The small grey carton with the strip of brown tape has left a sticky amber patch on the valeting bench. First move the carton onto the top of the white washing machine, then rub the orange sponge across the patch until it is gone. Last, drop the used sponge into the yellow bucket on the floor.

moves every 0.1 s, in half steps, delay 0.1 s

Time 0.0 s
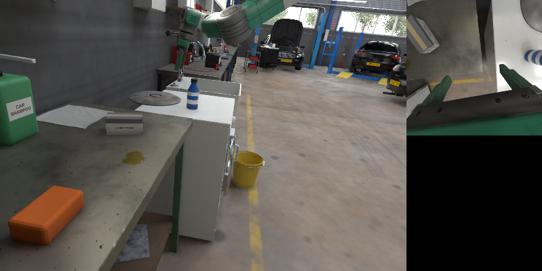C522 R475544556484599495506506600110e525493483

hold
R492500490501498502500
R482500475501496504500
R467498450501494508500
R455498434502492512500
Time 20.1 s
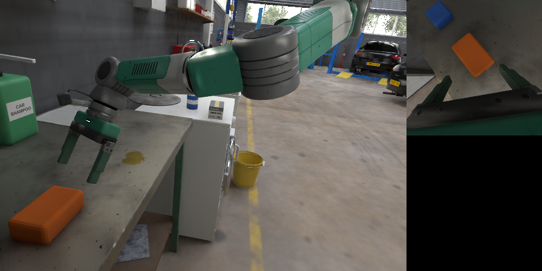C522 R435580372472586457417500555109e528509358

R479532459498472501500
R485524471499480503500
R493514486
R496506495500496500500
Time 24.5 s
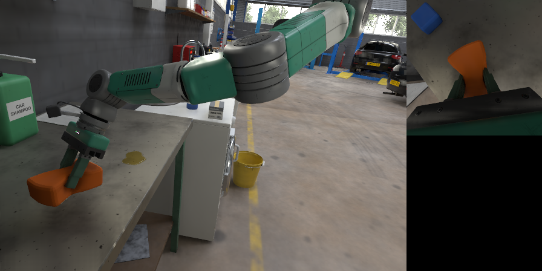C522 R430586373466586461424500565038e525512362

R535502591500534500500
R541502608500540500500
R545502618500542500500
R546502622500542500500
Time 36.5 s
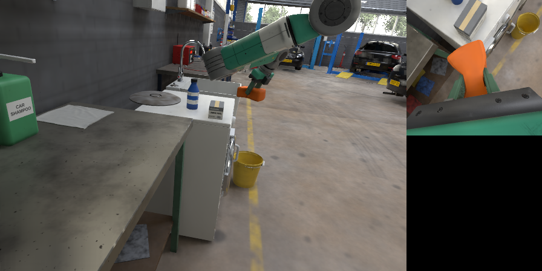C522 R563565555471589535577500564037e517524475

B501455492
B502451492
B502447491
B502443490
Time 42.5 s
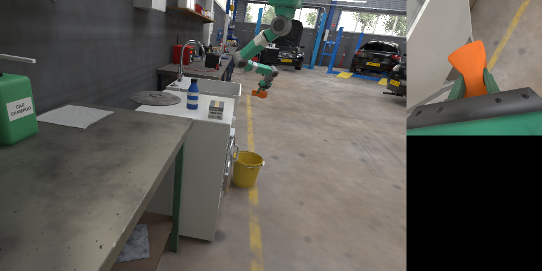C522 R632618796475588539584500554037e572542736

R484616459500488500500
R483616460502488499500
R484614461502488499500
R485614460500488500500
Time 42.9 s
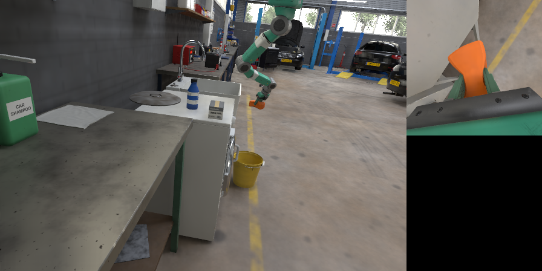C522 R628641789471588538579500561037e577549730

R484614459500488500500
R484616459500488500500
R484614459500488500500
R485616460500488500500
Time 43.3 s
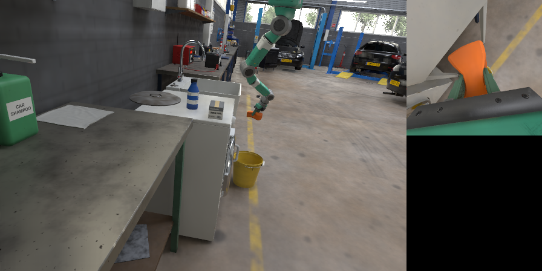C522 R625663781468588535574500567037e586556725

R485614463500488500500
R486606465503488500500
R489592468503490500500
R490572472500492500500
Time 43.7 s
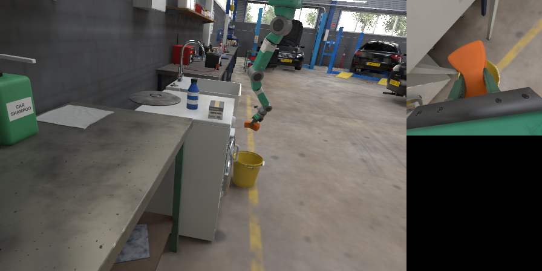C522 R622685774465587533568500573037e601564722

R494552479500494500500
R497526490
R499510496
hold
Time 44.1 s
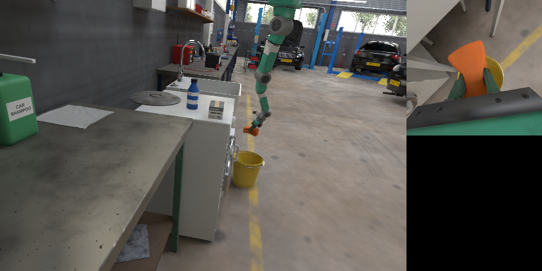C522 R621694770463587532566500576037e614566721

hold
hold
hold
hold
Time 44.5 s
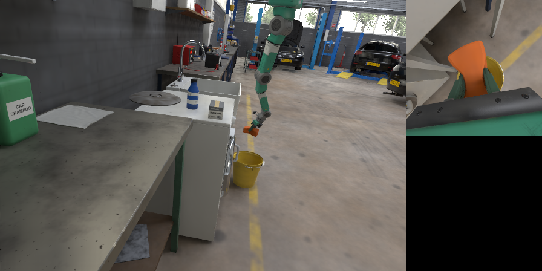C522 R621694770463587532566500576037e615566721

R500504500e500506497
R500516500e499516498
R500530500e499530498
R501542502e500542500
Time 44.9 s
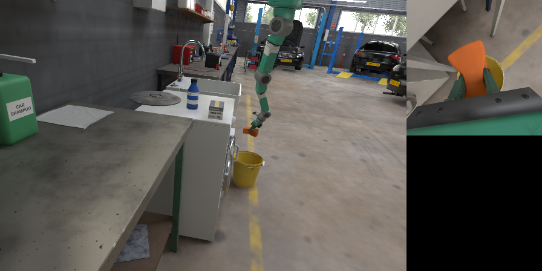C522 R621696770463587532565500576037e615568720

R500552500e510548502
R500558500e522548508
R500554500e518546506
R501550502e508546504
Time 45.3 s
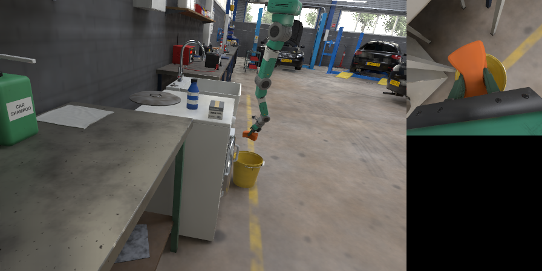C522 R621706770463587532566500575037e617576721

R500546500e499548498
R498548501e500548500
R500548500e500548500
R500548500e504548502
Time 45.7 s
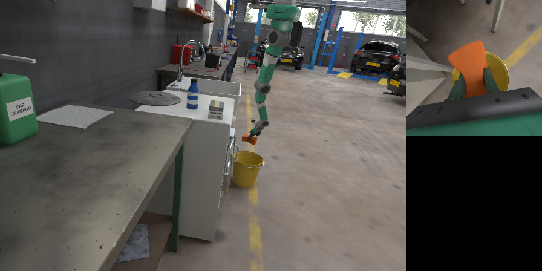C522 R621716770463587532566500576037e618587721

R500546500e499546498
R500546500e499546498
R500546500e497546500
R500546500e497546500
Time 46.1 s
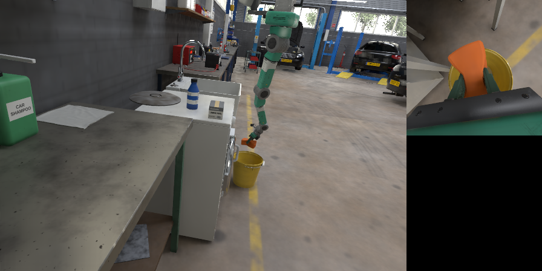C522 R621724770463587532566500576037e618594721

R501546502e500548500
R500546500e500546500
R500548500e503546500
R500546500e497546500
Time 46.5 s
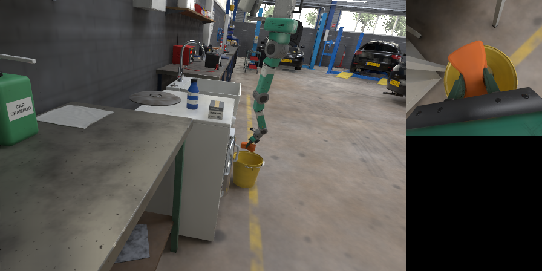C522 R621733770463587532566500576037e618603721

R500542500e490548498
R500534500e475546492
R500524500e478534492
hold
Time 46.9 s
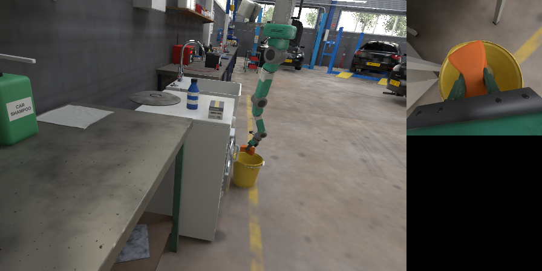C522 R621741770463587532565500576037e615614720

hold
hold
hold
R500500500500500500540
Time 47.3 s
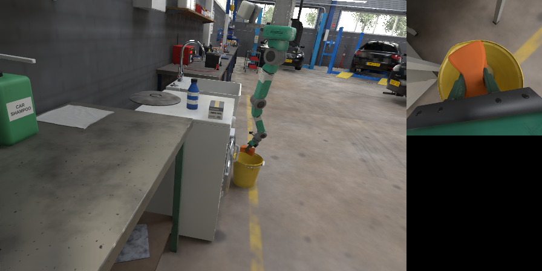C522 R621741771463587532566500576037e615614720

R500500500500500500540
R500500500500500500540
R500500500500500500540
R500500500
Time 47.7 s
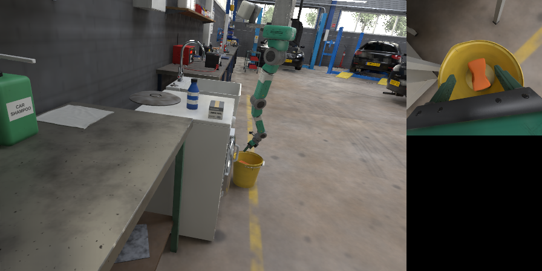C522 R621741771463587532566500576099e615614720

hold
hold
R507492505
R519478513
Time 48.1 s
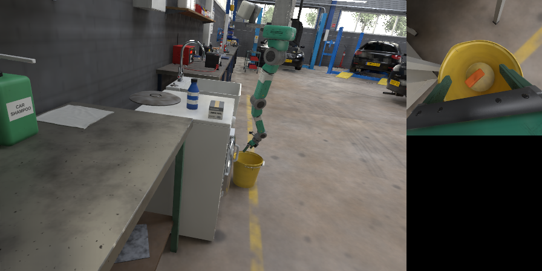C522 R621741771463587532566500576109e615614720

R533456525
R546438534
R554428541
R560424544
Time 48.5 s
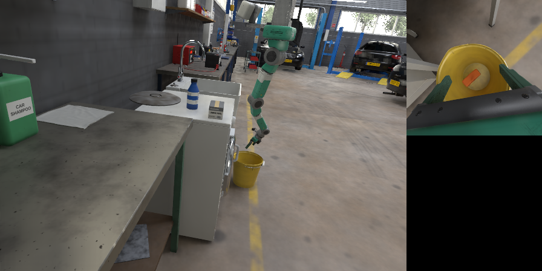C522 R628732775463587532566500576109e610613720

R553432539
R542444533
R526466520
R513484510500500500500
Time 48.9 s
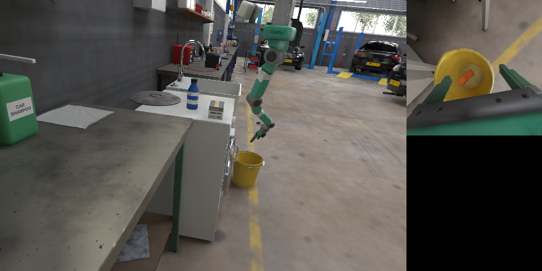C522 R638719783463587532565500576109e607612723

hold
hold
hold
hold
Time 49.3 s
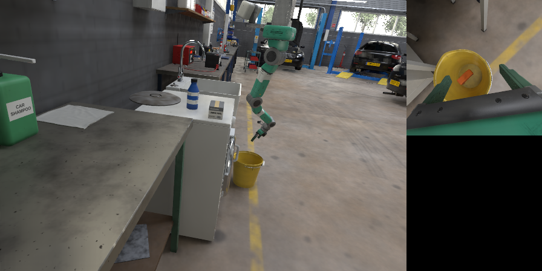C522 R638719783463587532565500576109e607612723

hold
hold
hold
hold
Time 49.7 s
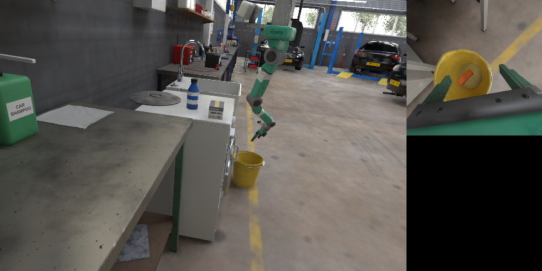C522 R638719783464587532565500576109e607612723

hold
hold
hold
hold
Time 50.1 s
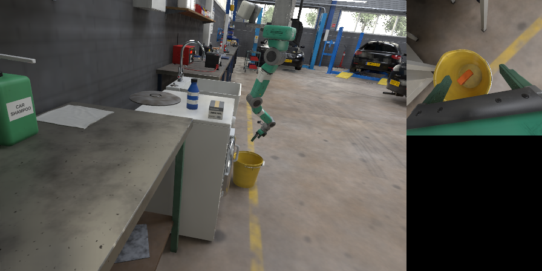C522 R638719783463587532565500576109e607612723

hold
hold
hold
hold
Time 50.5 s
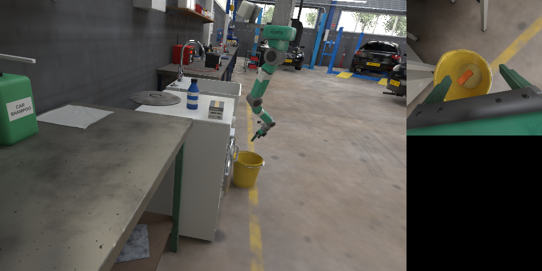C522 R638719783464587532565500576109e607612723

hold
hold
hold
hold
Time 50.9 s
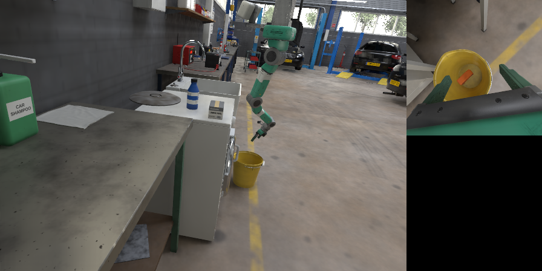C522 R638719783464587532565500576109e607612723

done
